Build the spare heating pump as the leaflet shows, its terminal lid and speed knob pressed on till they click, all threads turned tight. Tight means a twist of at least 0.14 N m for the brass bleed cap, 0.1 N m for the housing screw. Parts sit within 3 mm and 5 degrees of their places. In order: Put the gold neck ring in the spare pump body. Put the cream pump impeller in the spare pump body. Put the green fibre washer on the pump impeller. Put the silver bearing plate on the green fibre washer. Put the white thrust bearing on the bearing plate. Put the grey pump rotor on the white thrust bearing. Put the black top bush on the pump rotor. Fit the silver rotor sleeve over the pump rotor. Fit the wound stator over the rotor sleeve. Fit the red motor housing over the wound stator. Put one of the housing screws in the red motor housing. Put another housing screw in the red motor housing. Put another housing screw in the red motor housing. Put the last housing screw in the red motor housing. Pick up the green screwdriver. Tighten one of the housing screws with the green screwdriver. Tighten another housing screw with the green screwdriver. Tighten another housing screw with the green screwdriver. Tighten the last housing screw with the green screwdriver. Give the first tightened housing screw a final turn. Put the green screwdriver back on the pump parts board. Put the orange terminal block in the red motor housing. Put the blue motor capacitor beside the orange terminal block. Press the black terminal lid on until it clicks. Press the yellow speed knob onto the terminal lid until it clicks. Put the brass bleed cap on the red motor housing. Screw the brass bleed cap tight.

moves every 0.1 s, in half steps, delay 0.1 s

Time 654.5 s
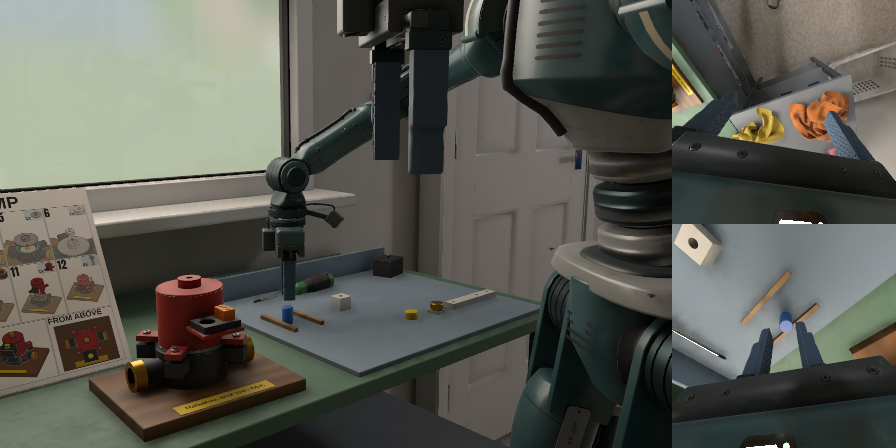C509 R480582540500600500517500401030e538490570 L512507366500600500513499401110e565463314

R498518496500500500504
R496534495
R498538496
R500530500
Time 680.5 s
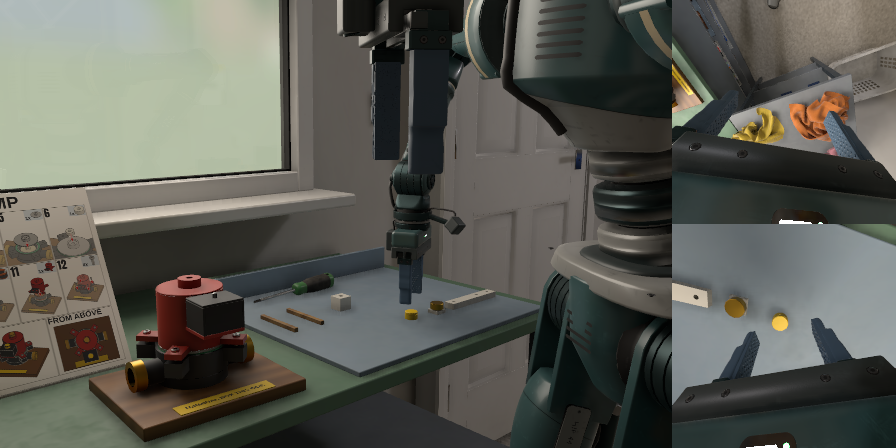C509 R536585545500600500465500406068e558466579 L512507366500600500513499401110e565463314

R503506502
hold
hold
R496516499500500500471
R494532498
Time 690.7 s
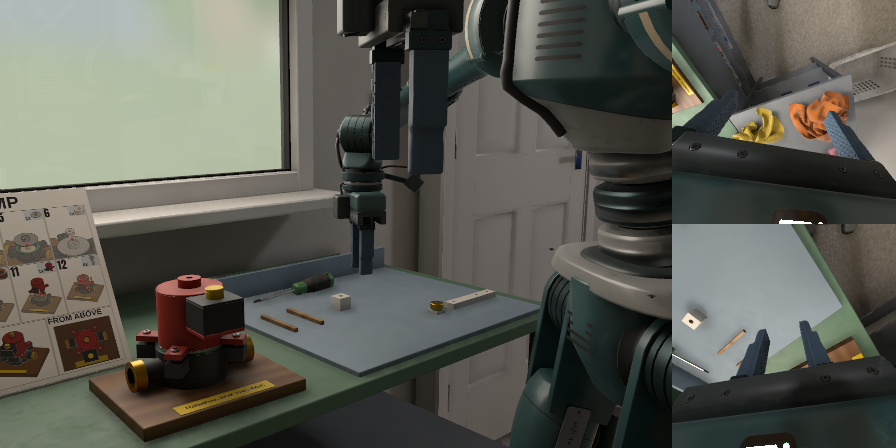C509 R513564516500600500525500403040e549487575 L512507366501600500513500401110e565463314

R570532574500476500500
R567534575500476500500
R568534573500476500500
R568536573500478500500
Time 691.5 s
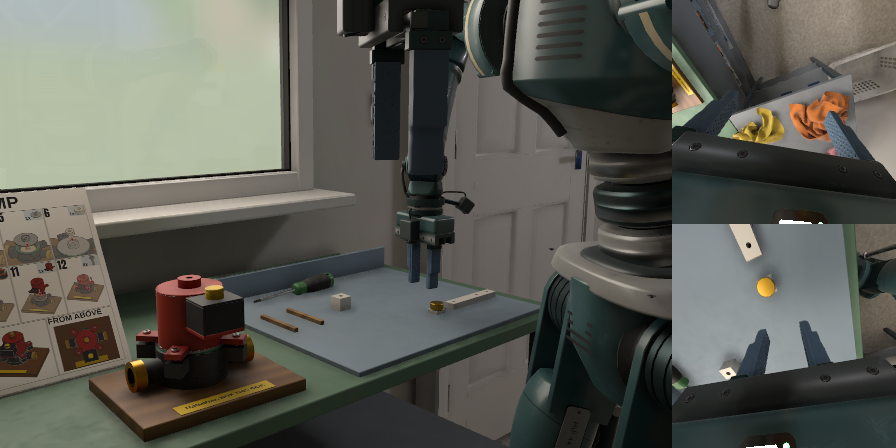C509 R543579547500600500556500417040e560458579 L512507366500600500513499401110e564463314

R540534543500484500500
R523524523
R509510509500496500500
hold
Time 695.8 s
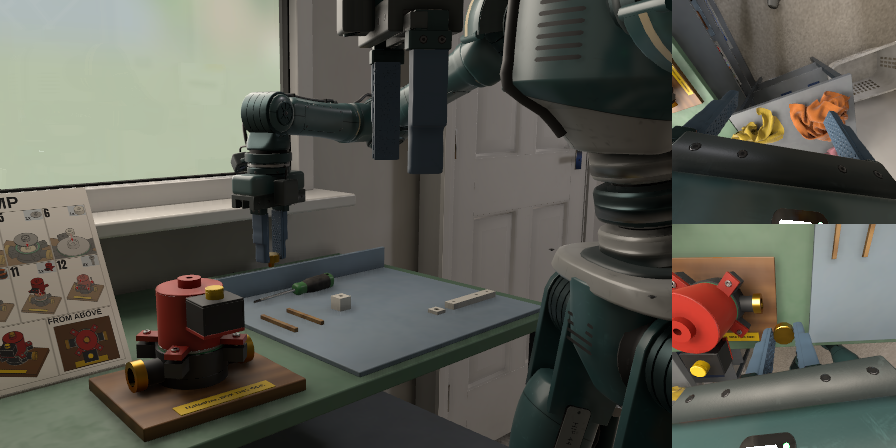C509 R474554494501600500558499581025e523504554 L512507366500600499513499401110e564463314

R419478435500446500500
R422484437500448500500
R427490441499452502500
R441502451499458502500
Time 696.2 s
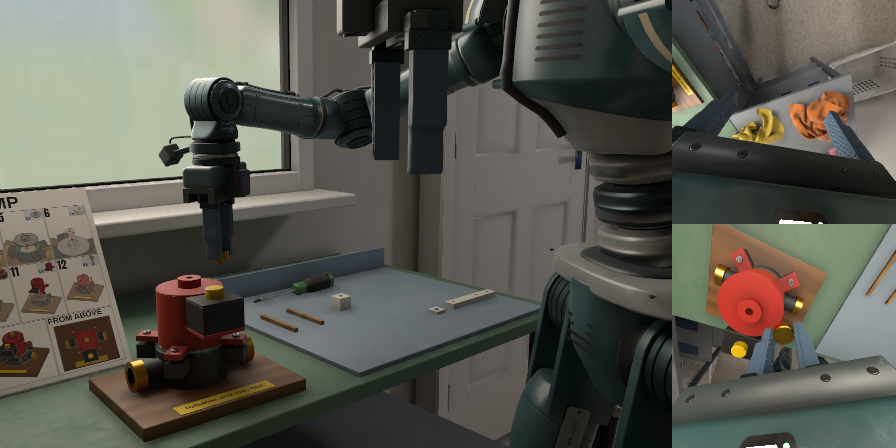C509 R457550480502600500523499597025e509502538 L512507366500600499513499401110e564463314

R458514466500468503500
R477512484500482503500
hold
R499500502500500500500
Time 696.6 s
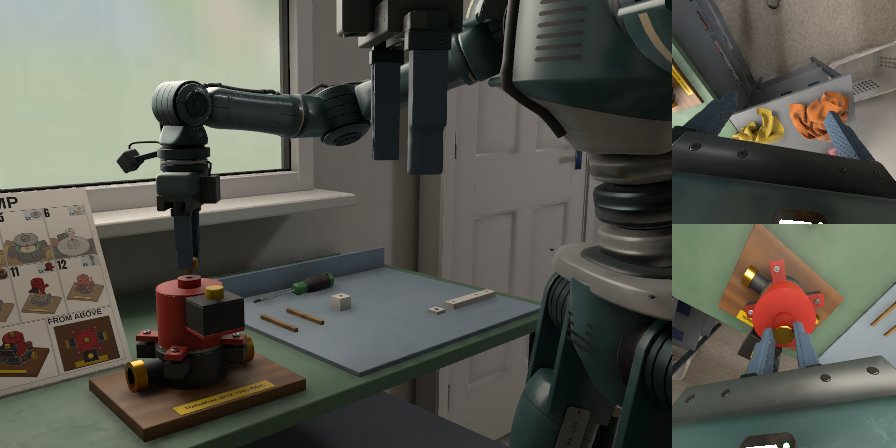C509 R450552474501600501504499600025e503501527 L512507366501600499513499401110e564463314

hold
hold
hold
R500504500
R500508500
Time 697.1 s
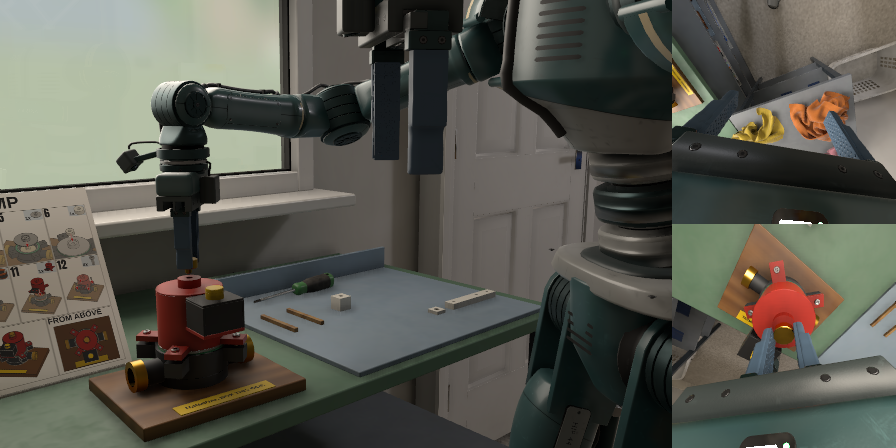C509 R450552474501600501504499600025e503500527 L512507366501600500513499401110e564463314

R500510500
R500510500
R500510500
R500510500
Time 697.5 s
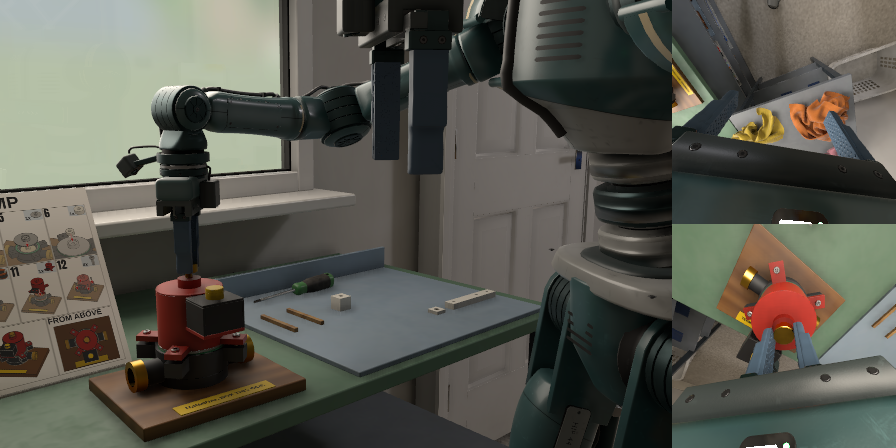C509 R450554474501600501504499600025e503501527 L512507366501600500513499401110e564463314

R500508500499500502500
hold
hold
R500502500500548500490
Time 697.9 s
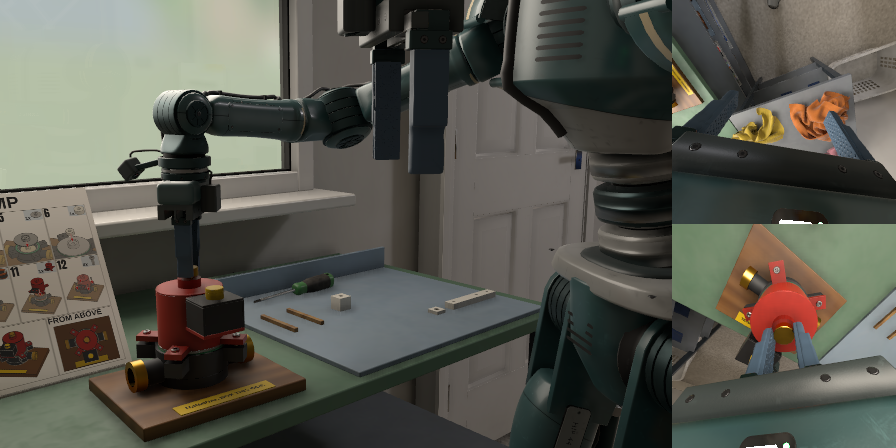C509 R450555474500600500504500600025e503502527 L512507366500600500513499401110e564463314

R500502500500596500500
R500502500500616500500
R500502500500618500500
R500502500500618500500
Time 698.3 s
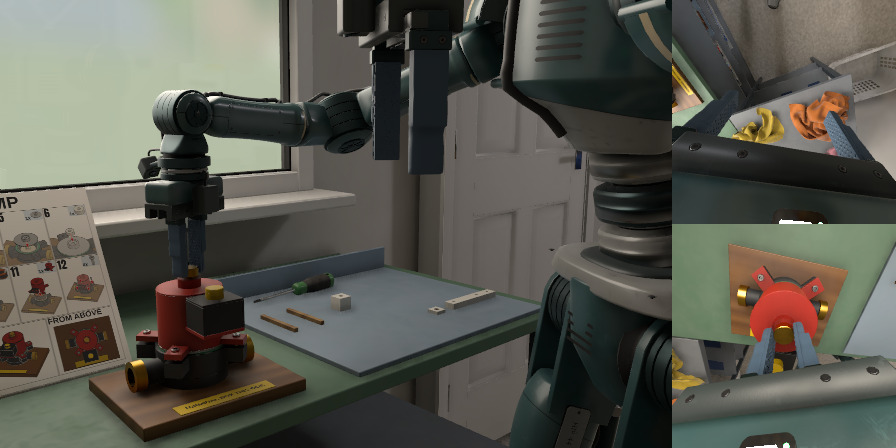C509 R450555474501600501555499583025e504504526 L512507366500600500513499401110e564463314

R500502500502620501500
R500502500502620501500
R500502500500618500500
R500502500499618502500e507516490
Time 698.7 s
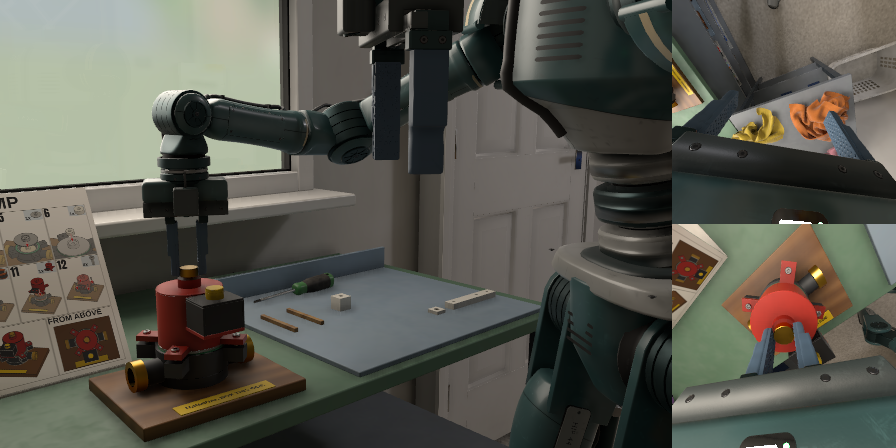C509 R450555474501600501599499512025e506508523 L512507366500600500513499401110e564463314

R499502502502618501500
R500502500502618501500
R500502500502618501500
R500502500502618501500
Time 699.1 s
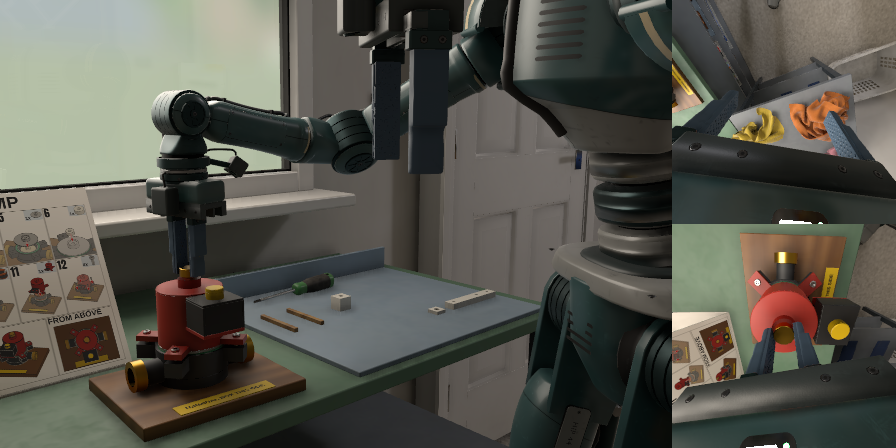C509 R450555474502600501574499432025e507512520 L512507366500600500513499401110e564463314

R499502502500618503500
R499500502502618501500
R499500502502616501500
R500500500502618501500
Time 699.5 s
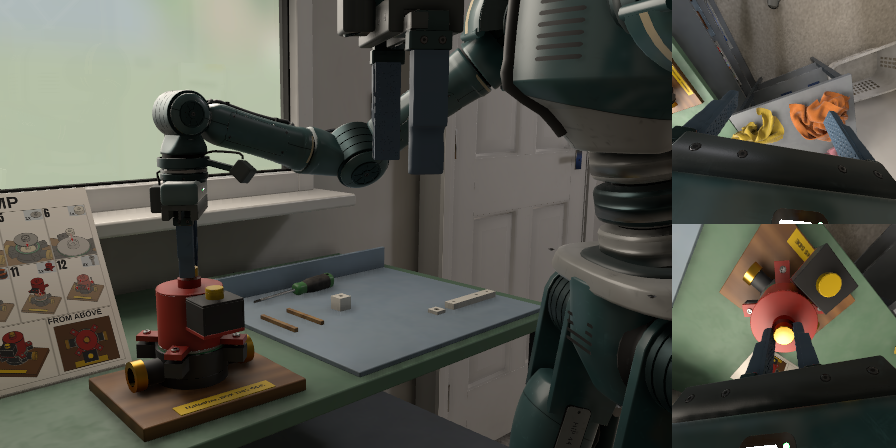C509 R450555474502600500497500400025e509517516 L512507366501600500513499401110e564463314

R500500500502620501500
R500500500502618501500e511516474
R499500502502616501500
R499500502502618501500
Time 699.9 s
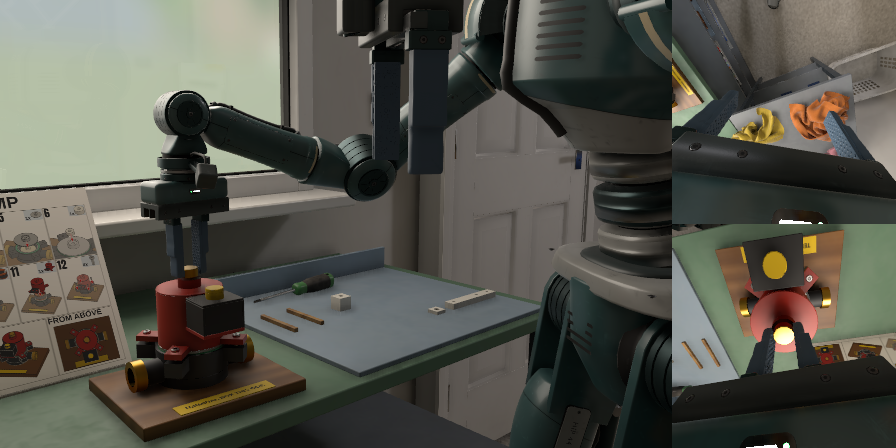C509 R450555474501600500422501437025e512521510 L512507366500600500513499401110e564463314

R499500502502618501500
R499500502502616501500
R499500502502610501500
R499500502502572501500e506506482
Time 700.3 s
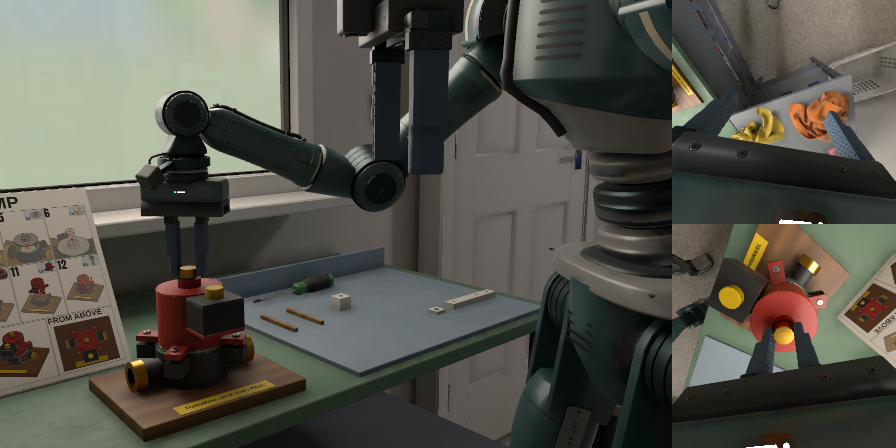C509 R450555474501600500402501517025e515524502 L512507366501600500513499401110e565463314

hold
hold
hold
R499500502500450500510
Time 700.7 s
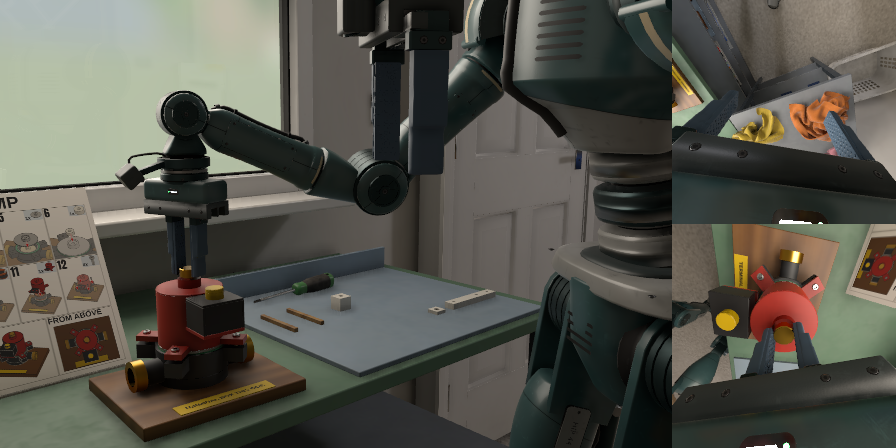C509 R450555474501600500412501548025e515525500 L512507366501600500513499401110e565463314

R499500502500400500500
R500498500500378500500
R501500498500378500500
R501500498498380499500
